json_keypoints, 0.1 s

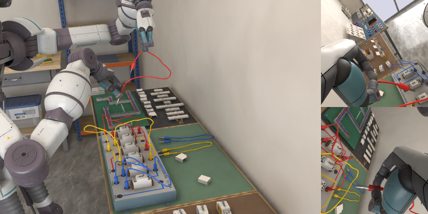R 498 123 331, 62 13 -77, -23 97 -2, 0, tips 22 43 133, 28 69 134, 9 55 79. L 604 143 520, 2 -3 -100, -48 88 -3, 0, tips 24 -48 134, 28 -65 136, 9 -56 79. Base. Camera 1005 -1167 843, -24 89 -38, 97 24 -4
{"right": {"points": [423.3, 107.9, 424.0, 500.1, 113.7, 331.4, 495.5, 133.1, 331.0], "thumb": [22.5, 42.8, 132.6], "index": [27.7, 69.0, 134.3], "middle": [8.9, 54.9, 78.9]}, "left": {"points": [601.5, 145.8, 639.7, 599.0, 151.5, 519.4, 608.5, 133.9, 520.0], "thumb": [24.2, -48.2, 134.0], "index": [27.8, -64.6, 135.5], "middle": [9.0, -55.6, 78.7]}, "base": [0.0, 0.0, 0.000]}

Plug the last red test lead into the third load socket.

{"right": {"points": [382.6, 104.0, 370.8, 470.5, 111.5, 288.8, 466.7, 131.2, 289.0], "thumb": [27.0, 63.5, 120.8], "index": [31.1, 49.7, 121.9], "middle": [8.9, 55.0, 78.8]}, "left": {"points": [581.9, 142.3, 600.7, 578.1, 147.7, 480.4, 587.7, 129.8, 481.0], "thumb": [27.9, -71.6, 118.8], "index": [32.7, -44.0, 121.2], "middle": [8.9, -55.3, 78.9]}, "base": [0.1, 0.0, 0.000]}
